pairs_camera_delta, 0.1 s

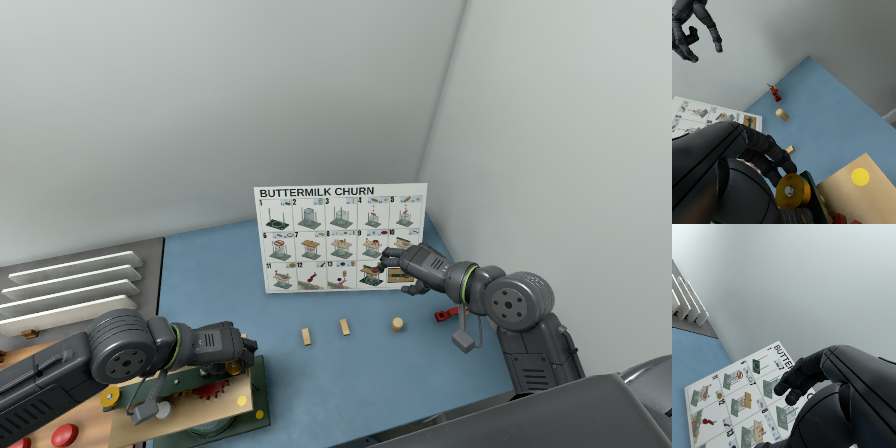R 105 95 564, -32 34 88, -68 -73 3, 42, tips 13 12 105, 20 67 106, 5 66 105, -8 34 55, -18 33 50. L -179 244 553, -1 62 78, -93 28 -23, 28, tips 14 -19 105, 21 -61 105, 4 -59 105, -8 -35 49, -18 -33 44. Base. Camera 809, 0 -62 -79

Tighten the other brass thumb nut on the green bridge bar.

R: position x=+0 y=+0 z=+0 grip=+1 thumb thumb_x=+0 thumb_y=+0 thumb_z=+0 index index_x=+0 index_y=+0 index_z=+0 ring ring_x=+0 ring_y=+0 ring_z=+0 little little_x=-1 little_y=+0 little_z=-1 | L: position x=+1 y=-1 z=-1 rotation rx=+0.3 ry=-14.5 rz=-19.0 grip=+6 thumb thumb_x=-2 thumb_y=+1 thumb_z=+0 index index_x=-1 index_y=+1 index_z=+0 middle middle_x=+1 middle_y=+0 middle_z=+1 ring ring_x=+0 ring_y=+1 ring_z=+5 little little_x=+1 little_y=+0 little_z=+4 | base forward=+0 left=+0 turn_left=+0.0
